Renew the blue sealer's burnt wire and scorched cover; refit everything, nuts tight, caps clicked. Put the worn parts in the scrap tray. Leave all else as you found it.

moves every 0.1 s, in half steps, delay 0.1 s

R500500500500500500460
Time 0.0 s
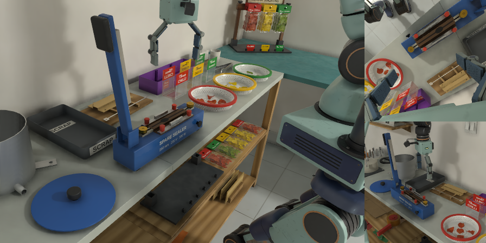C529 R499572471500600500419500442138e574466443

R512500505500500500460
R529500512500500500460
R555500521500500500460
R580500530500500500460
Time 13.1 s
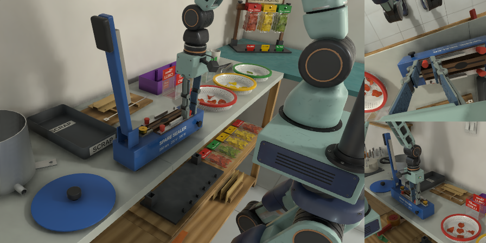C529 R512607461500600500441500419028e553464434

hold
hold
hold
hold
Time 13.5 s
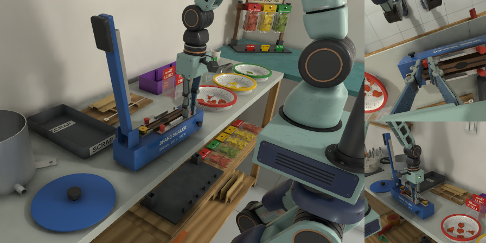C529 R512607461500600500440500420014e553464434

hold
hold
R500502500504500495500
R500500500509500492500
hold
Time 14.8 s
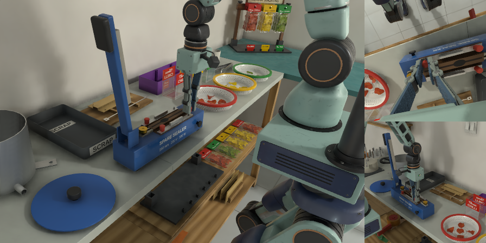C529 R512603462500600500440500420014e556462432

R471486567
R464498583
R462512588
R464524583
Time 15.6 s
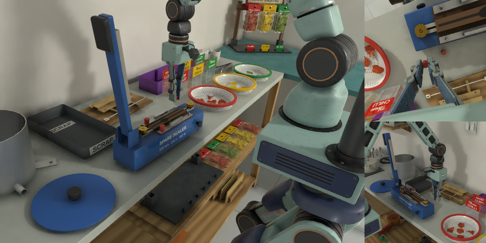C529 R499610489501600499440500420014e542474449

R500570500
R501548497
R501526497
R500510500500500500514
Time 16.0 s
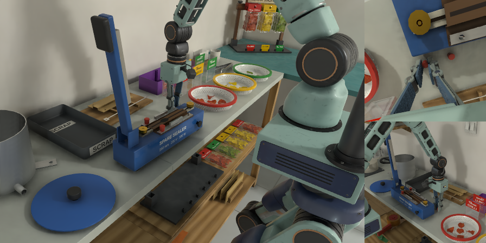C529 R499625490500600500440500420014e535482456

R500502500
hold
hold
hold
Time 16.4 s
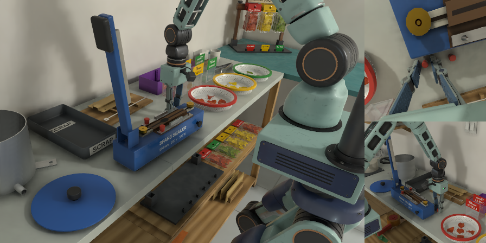C529 R499626490500600500440500420028e535483456

hold
R502482499
R502460499
R500430500
R499410498
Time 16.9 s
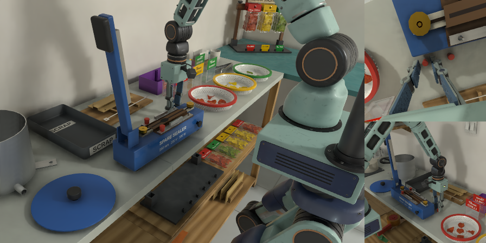C529 R499622490500600500440500420028e537480454

R494406487
R488414472
R478440448
R469464425
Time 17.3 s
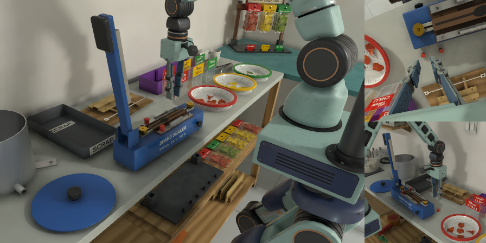C529 R498602487500600500440500420028e545471445

R462486411
R461496405
R460500403
R460500403
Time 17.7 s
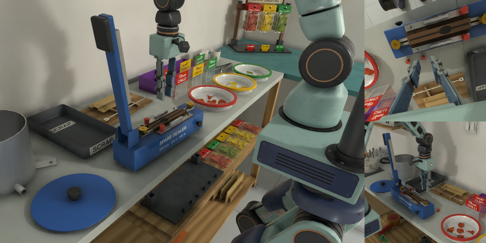C529 R490598469500600500440500420028e545467435

R465502411
R468500421
R476500442
R484500463
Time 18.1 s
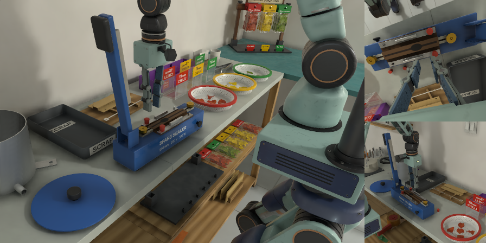C529 R482598449500600501440501420028e543467428

R492500484
hold
R500500500
hold
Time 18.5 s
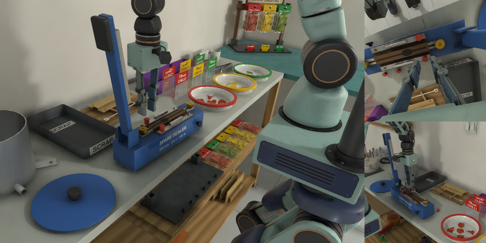C529 R480598444500600500440500420028e542467426

R500504500
R501518502
R503532501
R500540500
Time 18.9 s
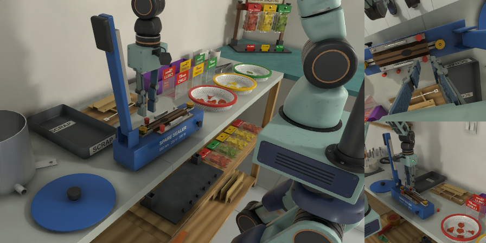C529 R480599444500600500440500420028e541468427

R500538500
R500526500
R500510500
R500504500
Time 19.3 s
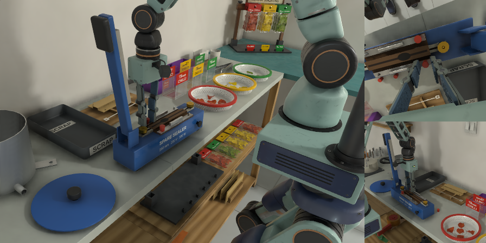C529 R481607444500600500440500420028e536471428

hold
R500504500500500500480
hold
hold
hold
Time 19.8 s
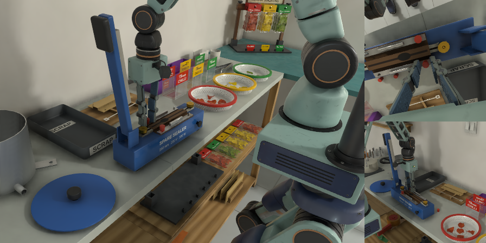C529 R481607444500600501440501420022e536471428

R500502500
hold
hold
hold
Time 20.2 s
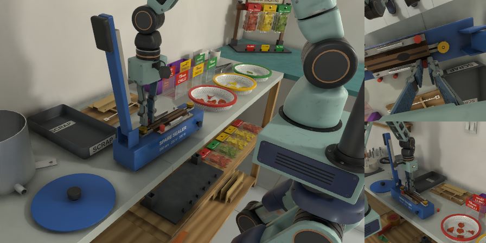C529 R480607444500600500440500420014e536471428

R500500500493500504500
R500500500490500506500
R500500500
R500502500498500501500
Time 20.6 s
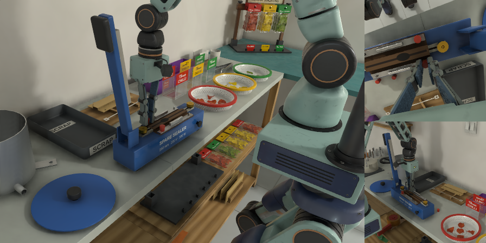C529 R481606444497600496440495420014e538470430

hold
hold
R500500500505500497500
R500494500509500495500
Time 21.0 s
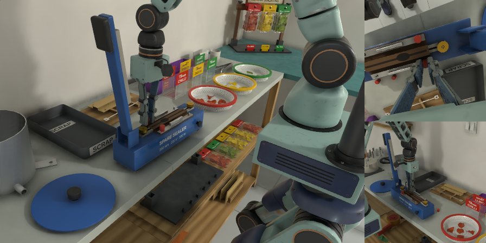C529 R481607444497600496440495420014e538470431

R498478501507500496500
R500464507
R503468528
R504478553
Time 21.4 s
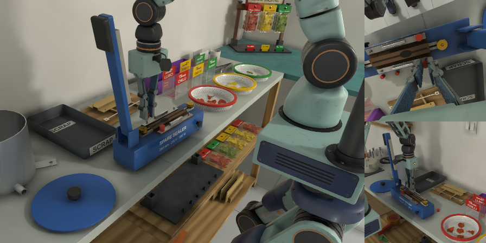C529 R481601445500600500441500420014e539469428

R506496579
R508516591
R507544577
R504570553
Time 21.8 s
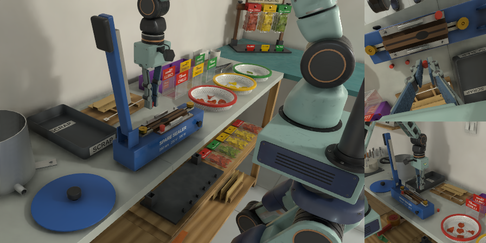C529 R482602462500600499440499420014e540470434

R502588527
R499590510
R500574500
R500552500
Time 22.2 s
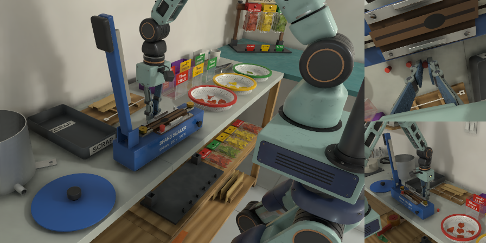C529 R482619468500600499440500420014e530479443

R500528500
R499510498500500500514
hold
hold
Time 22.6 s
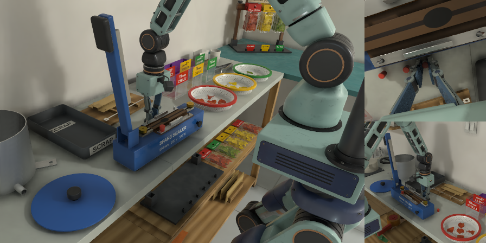C529 R482626467500600500440500420017e526483444

hold
hold
hold
R500484500
R500462500
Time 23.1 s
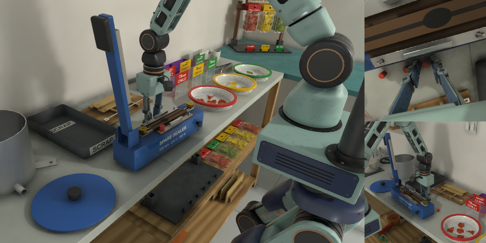C529 R482626467500600500440500420028e526483444

R500436500
R502416499
R504410491
R506414480
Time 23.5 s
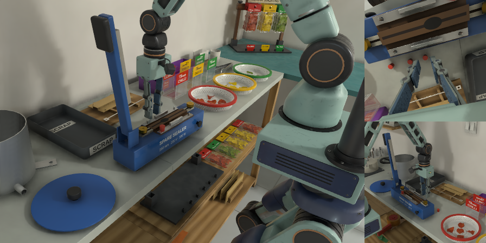C529 R483610467500600500440500420028e533476441

R512436455
R520458434
R526480416
R528494408
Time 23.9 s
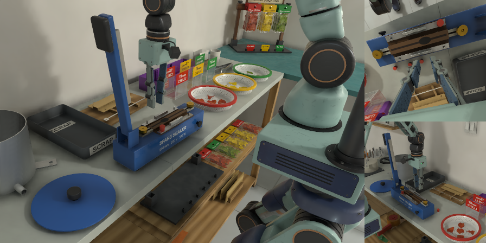C529 R486598456500600500440500420028e544467432

R526500412
R522500425
R516500446
R511500465
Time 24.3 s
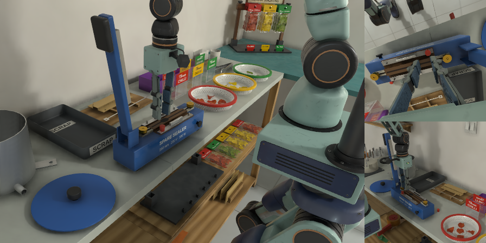C529 R491597440500600500440500420028e550463424

R504502484
hold
R500500500
hold
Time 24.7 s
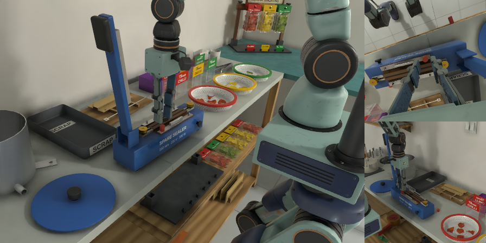C529 R492598435500600500440500420028e551463422

hold
hold
R500518500
R500536500
R500542500
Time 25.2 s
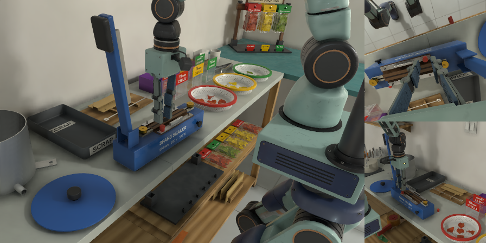C529 R493599435500600500440500420028e550463423

R500538500
R500524500
R500510500
R498502501501500502480
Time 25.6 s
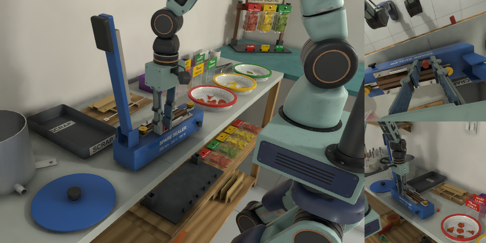C529 R493607435500600500440500420028e544466424

hold
hold
R499502498
hold
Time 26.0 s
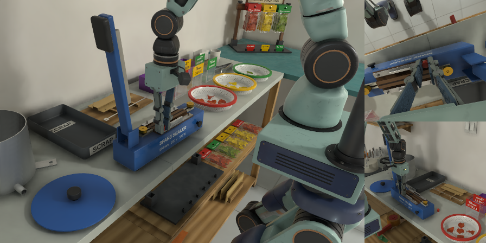C529 R493607435500600500440500420015e544466424

hold
hold
hold
R500500500495500503500
R500500500490500506500
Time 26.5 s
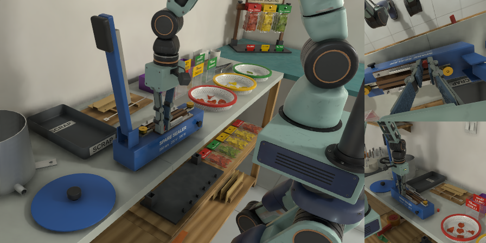C529 R493607435500600500440500420014e544466424

hold
R500500500
hold
hold
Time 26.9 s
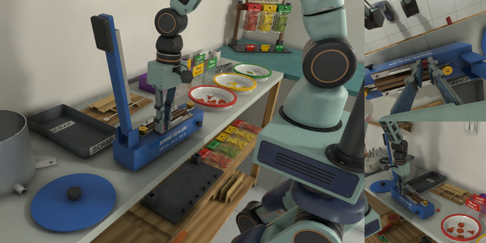C529 R493607435497600495440495420014e545465427

R500500500503500498500
R500494500509500495500
R498478501
R492462507503500498500
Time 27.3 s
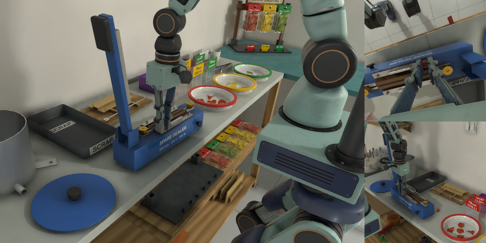C529 R493606435498600497440497420014e545465425

R474466523
R452480541
R434496557
R426510566
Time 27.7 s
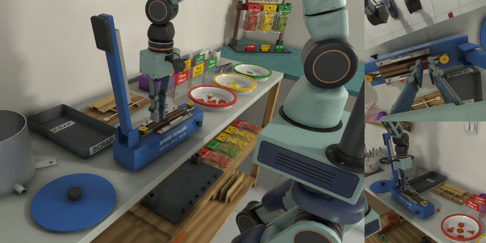C529 R487600440500600500440500420014e545465425

R435538558
R450566545
R471588525
R489596509
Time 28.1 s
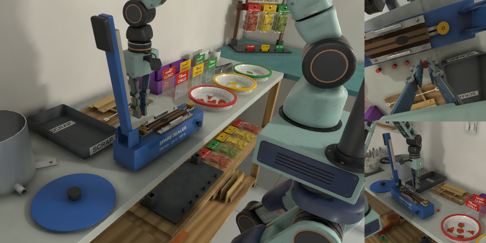C529 R474605451501600499440500420014e532475433

R498582501
R502556499
R502530499
R502512499500500500514
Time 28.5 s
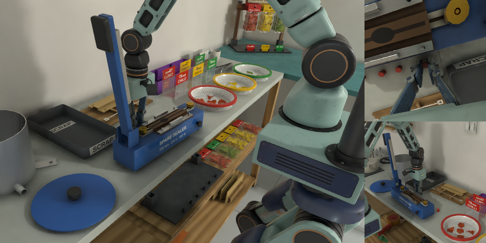C529 R472625453500600500440500420014e522484436

hold
hold
hold
hold
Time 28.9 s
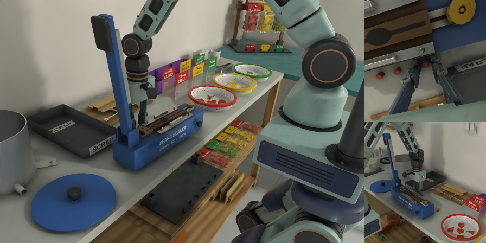C529 R472626453500600500441500420028e521485437

hold
R500482500
R500458500
R500432500
R500418500500496500500
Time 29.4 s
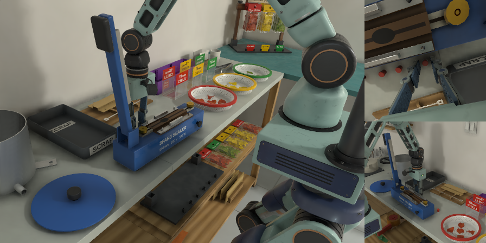C529 R472622453500600500440500420028e524482436

R503420501500474500500
R507434500499446498500
R515448502499420498500
R525456506500404500488
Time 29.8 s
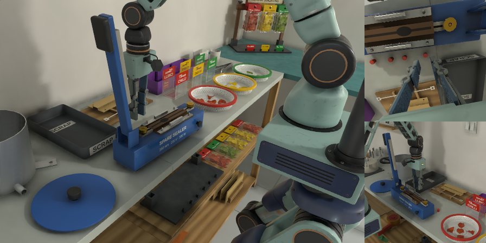C529 R473605453500600500458500409028e533474434

R537468508500398500500
R546480510500396500500
R551494511500398500500
R553500510500400500500
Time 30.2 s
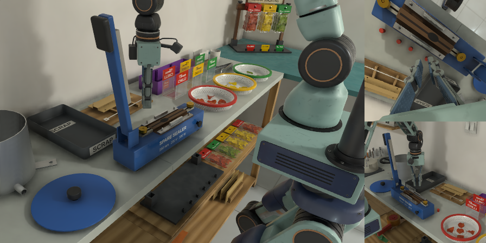C529 R480598455500600500531500405016e544469438

R543506509500424500500
R532508506501450497500
R515506502502474499500
R504502500500492500500
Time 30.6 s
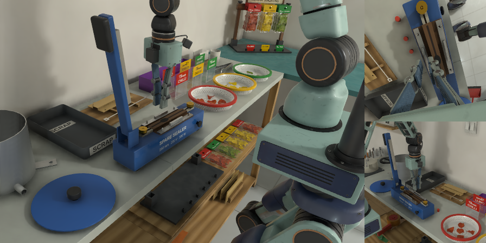C529 R490598457500600500579500438016e551467441

R500500500
hold
R500502500
R500514500
